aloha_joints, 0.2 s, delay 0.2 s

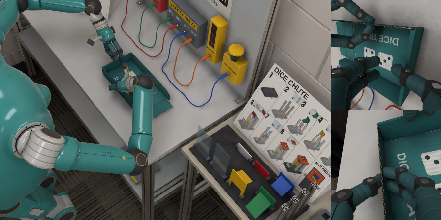R joints 63 32 -39 94 84 -72 61, 467 49 33, -10 71 -70, 98 -4 -18, 0, tips 0 -8 144, 12 3 145, -12 7 145. L joints 73 64 -52 97 104 -63 -46, 523 132 75, 5 -59 -80, -4 80 -59, 16, tips 0 17 145, 12 -16 146, -12 -16 146. Torso joints 441. Base. Camera -88 -1018 1527, 35 46 -81, 82 -58 3
[1.270, 1.125, -0.912, 1.690, 1.823, -1.105, -0.811, 0.13, 0.000, 0.017, 0.145, 0.012, -0.016, 0.146, -0.012, -0.016, 0.146, 1.096, 0.565, -0.679, 1.638, 1.467, -1.260, 1.062, 0.00, 0.000, -0.008, 0.144, 0.012, 0.003, 0.145, -0.012, 0.007, 0.145, 0.441, 0.000, 0.000, 0.000]

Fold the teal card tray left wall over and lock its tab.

[1.236, 1.108, -0.913, 1.663, 1.814, -1.079, -0.852, 0.16, 0.000, 0.020, 0.145, 0.012, -0.017, 0.146, -0.012, -0.017, 0.146, 1.096, 0.560, -0.684, 1.628, 1.464, -1.260, 1.059, 0.00, 0.000, 0.013, 0.132, 0.012, -0.015, 0.134, -0.012, -0.010, 0.136, 0.440, 0.000, 0.000, 0.000]
